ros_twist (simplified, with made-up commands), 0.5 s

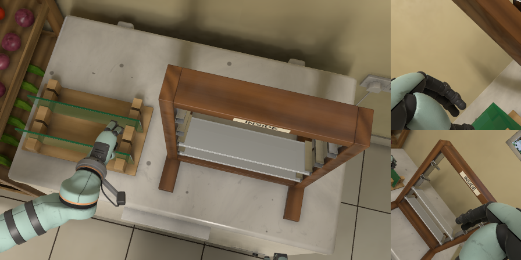R 311 -144 1353, 0 0 -100, 100 0 0, 81, tips 13 -10 103, 18 89 104, 3 90 105. L 617 170 1024, 45 -6 -89, -88 14 -45, 20, tips 13 -23 105, 20 -55 105, 5 -56 105. Base. Camera 347 -17 2026, 29 0 -96, 8 -100 2

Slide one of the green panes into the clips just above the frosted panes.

right_twist: {linear: {x: 0.000, y: 0.001, z: 0.000}, angular: {x: 0.00, y: 0.00, z: 0.00}}
right_gripper: {position: 0.081}
right_thumb: {thumb_x: 0.000, thumb_y: 0.000, thumb_z: 0.000}
right_index: {index_x: 0.000, index_y: 0.000, index_z: 0.000}
right_middle: {middle_x: 0.000, middle_y: 0.000, middle_z: 0.000}
left_twist: {linear: {x: 0.131, y: 0.162, z: -0.031}, angular: {x: 0.05, y: 0.39, z: 0.02}}
left_gripper: {position: 0.020}
left_thumb: {thumb_x: 0.000, thumb_y: 0.000, thumb_z: 0.000}
left_index: {index_x: 0.000, index_y: 0.000, index_z: 0.000}
left_middle: {middle_x: 0.000, middle_y: 0.000, middle_z: 0.000}
cmd_vel: {linear: {x: 0.000, y: 0.000}, angular: {z: 0.000}}
